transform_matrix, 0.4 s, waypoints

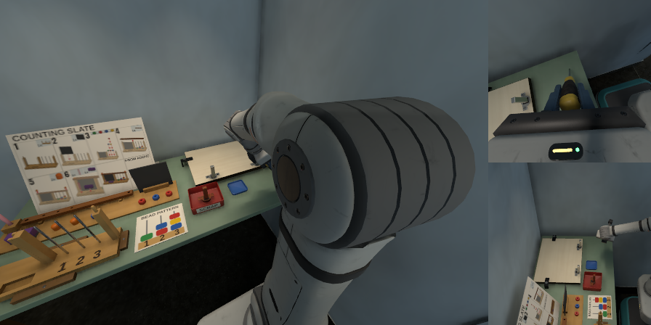R 405 -197 152, -3 -61 -79, -97 21 -12, 31. Base. Camera 3 113 515, 74 -34 -58, -42 -91 0
matrix: -0.239 -0.970 -0.034 0.405 -0.764 0.210 -0.610 -0.197 0.599 -0.120 -0.792 0.152; gripper: 0.031
base: 0.000 0.000 0.000

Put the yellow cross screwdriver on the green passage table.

matrix: -0.037 -0.999 -0.031 0.404 -0.765 0.048 -0.643 -0.174 0.643 0.000 -0.766 0.102; gripper: 0.000
